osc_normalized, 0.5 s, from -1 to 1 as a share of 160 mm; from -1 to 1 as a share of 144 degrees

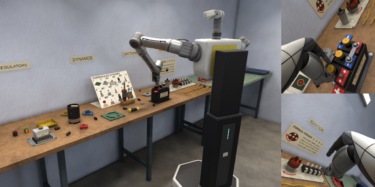R 586 -278 1092, 70 -5 -72, 71 -5 70, 18, tips 15 26 134, 16 75 135, 7 46 79, -11 43 71. L 572 204 969, -1 -2 -100, -97 24 0, 18, tips 14 -26 134, 16 -73 136, 7 -47 80, -11 -44 71. Base. Camera -1278 1157 1538, 88 -37 -30, -39 -92 1

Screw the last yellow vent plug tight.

[0.002, -0.002, -0.002, 0.000, 0.000, 0.000, 0.65, 0.000, 0.000, 0.000, 0.000, 0.000, 0.000, 0.000, 0.000, 0.000, 0.000, 0.000, 0.000, -0.018, 0.000, -0.006, 0.000, 0.001, 0.269, 0.78, 0.001, -0.014, -0.004, 0.002, 0.019, -0.004, -0.006, 0.000, -0.004, 0.000, 0.000, 0.010, 0.000, 0.000, 0.000]
